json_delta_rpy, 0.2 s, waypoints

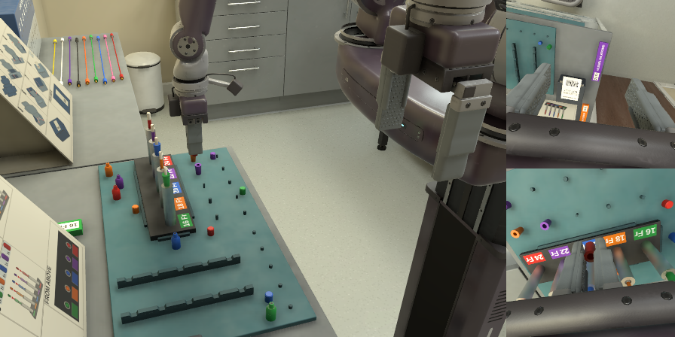R 400 -247 134, 0 1 -100, 7 100 1, 14. L 268 276 406, 0 1 -100, 0 100 1, 94. Base. Camera 556 636 644, -26 -80 -54, -95 30 1

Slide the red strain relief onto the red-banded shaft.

{"right": {"position": {"x": 24.2, "y": -44.7, "z": 24.1}, "rotation": {"roll": -0.5, "pitch": 0.3, "yaw": -1.9}, "grip": 0.00}, "left": {"position": {"x": 0.9, "y": -0.9, "z": 0.1}, "rotation": {"roll": 0.1, "pitch": 0.0, "yaw": 0.0}}, "base": {"forward": -0.1, "left": 0.0, "turn_left": 0.0}}
